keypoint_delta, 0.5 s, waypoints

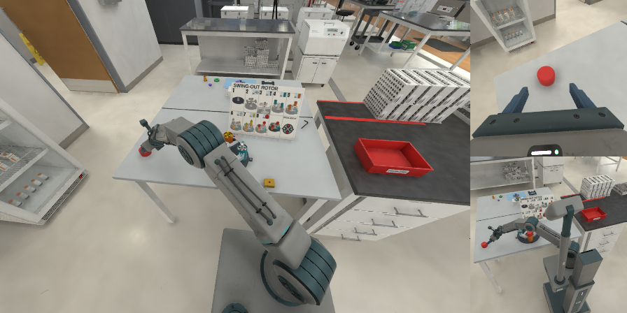R -447 593 574, -63 68 36, 50 1 86, 84. Base. Head 6 50. Camera 689, 0 76 64, 100 0 0

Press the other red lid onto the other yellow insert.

R445521515497496496492496499 B500500500
